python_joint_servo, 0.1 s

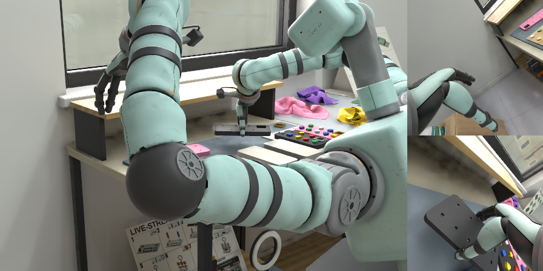R joints 131 70 -105 96 107 -103 138, 658 -284 65, 0 -1 -100, 61 -79 0, 73, tips 13 -3 105, 18 83 106, 3 83 105. L joints 22 106 53 113 146 -124 83, 443 354 268, 0 0 -100, -100 0 0, 81, tips 13 10 103, 18 -89 104, 3 -90 105. Torso joints 65. Base. Camera -206 936 479, 61 -74 -28, -77 -64 0
right.servo_j([2.291, 1.214, -1.839, 1.677, 1.875, -1.801, 2.411])
right.gripper.move(0.073)
right.move_thumb(0.013, -0.003, 0.105)
right.move_index(0.018, 0.083, 0.106)
right.move_middle(0.003, 0.083, 0.105)
left.servo_j([0.393, 1.848, 0.928, 1.973, 2.546, -2.169, 1.444])
left.gripper.move(0.081)
left.move_thumb(0.013, 0.010, 0.103)
left.move_index(0.018, -0.089, 0.104)
left.move_middle(0.003, -0.090, 0.105)
torso.move(0.065)
base.move(0.000, 0.000, 0.000)

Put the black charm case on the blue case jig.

right.servo_j([2.264, 1.300, -1.790, 1.780, 1.794, -1.722, 2.265])
right.gripper.move(0.059)
right.move_thumb(0.014, 0.014, 0.106)
right.move_index(0.017, 0.071, 0.107)
right.move_middle(0.003, 0.078, 0.106)
